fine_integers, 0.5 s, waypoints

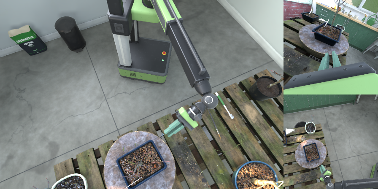R 307 -937 100, -60 -64 -47, -78 38 49, 14. Camera 214 -1080 901, -10 37 -92, 98 21 -2
30707,-93667,10029,13363,-15759,1373,1413

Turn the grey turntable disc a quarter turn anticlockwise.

30688,-93671,13666,13453,-15855,1356,1413
